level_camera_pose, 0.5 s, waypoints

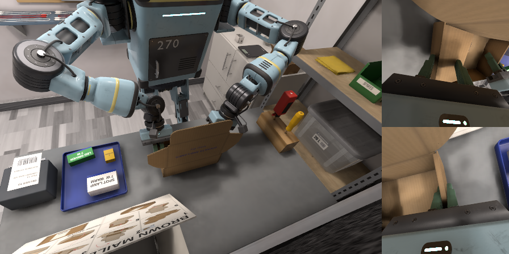R -41 637 370, 18 85 -50, -94 0 -33, 9. L 150 600 450, -31 92 -22, -88 -37 -28, 48. Base. Camera 673, 9 76 64, 99 -12 0
R490659343518585450406500467009 L537650363469592478412463472048 B500500500

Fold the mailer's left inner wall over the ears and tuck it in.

R489659342518585450406501467000 L537654361505596471406495467043
